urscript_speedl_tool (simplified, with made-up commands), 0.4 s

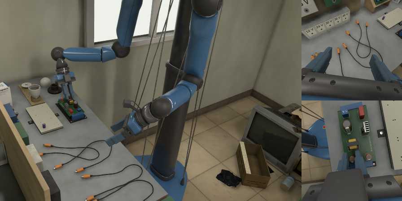R -334 850 1291, 30 87 -40, -80 0 -60, 19. L -67 731 872, -77 64 -3, 7 13 99, 94. Base. Camera 901, 6 54 84, 99 -11 0

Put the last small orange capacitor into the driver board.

right: speedl(in_tool([0.009, 0.000, -0.017, 0.00, -0.04, 0.00]), a=5)
right: rq_move(204)
left: speedl(in_tool([0.000, 0.000, 0.000, 0.00, 0.00, 0.00]), a=5)
left: rq_move(0)
set_base([0.000, 0.000, 0.000])
